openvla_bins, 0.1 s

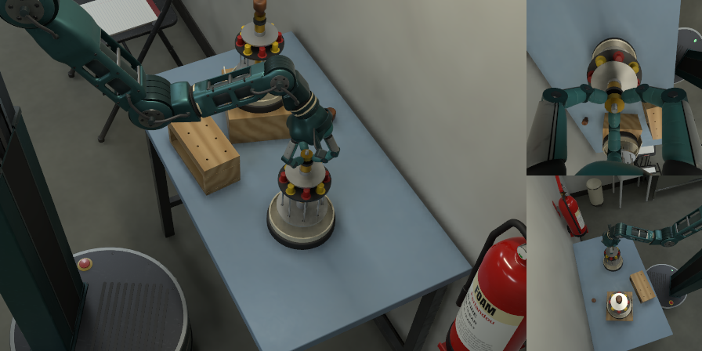R 96 -39 1630, -1 62 79, -95 -25 18, 25, tips 0 -20 137, 18 10 137, -18 10 137. Base. Camera 1503, 1 -62 -79

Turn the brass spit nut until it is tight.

128 128 128 127 145 151 13 128 131 127 125 126 126 132 126 126 128 128 128
